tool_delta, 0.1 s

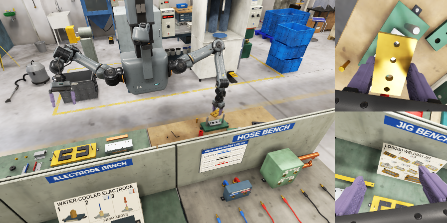R -602 628 884, 15 81 -57, -77 -26 -58, 94. L 396 1061 1310, 0 100 0, 63 0 -78, 56. Base. Camera 2072, -2 62 78, 100 3 0

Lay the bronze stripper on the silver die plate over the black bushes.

R500500500 L495499538500500528490 B500500500
